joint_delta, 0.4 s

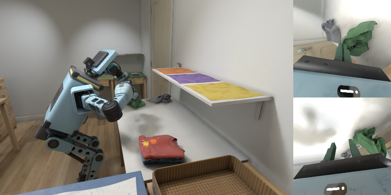R joints 128 78 -74 136 -85 71 -143, 440 -255 125, 40 36 -84, -42 89 18, 41. L joints 148 12 -85 112 70 -92 1, 501 -38 208, 69 -11 -72, -71 11 -69, 2. Torso joints 277. Base. Camera -20 -1428 598, 41 85 -33, 90 -44 -1

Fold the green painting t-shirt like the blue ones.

R501504495502498499442500 L511499513479504504472502 B500500500
